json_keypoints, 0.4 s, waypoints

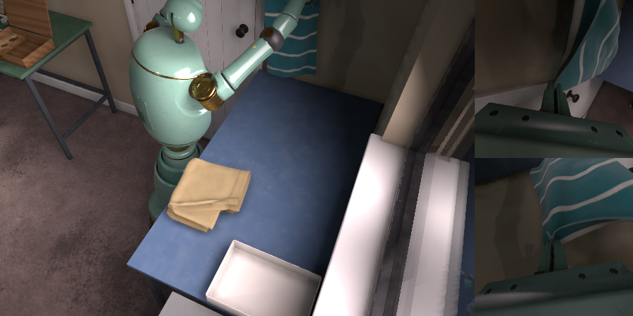R 697 -83 514, 55 36 -75, -55 83 0, 4. L 583 87 511, 60 38 -70, -59 -39 -71, 3. Base. Camera -426 -1236 1338, 34 54 -77, 84 -54 0
{"right": {"points": [631.7, -126.7, 604.5, 703.9, -93.1, 513.9, 690.6, -73.2, 513.9]}, "left": {"points": [511.6, 41.3, 595.8, 576.5, 82.9, 503.2, 590.0, 91.8, 519.4]}, "base": [0.0, 0.0, 0.000]}

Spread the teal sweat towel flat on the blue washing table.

{"right": {"points": [632.7, -128.8, 599.8, 703.7, -93.4, 509.3, 692.6, -76.8, 509.2]}, "left": {"points": [512.5, 39.3, 590.8, 578.3, 81.5, 499.1, 590.0, 89.2, 513.3]}, "base": [0.1, 0.2, 0.000]}
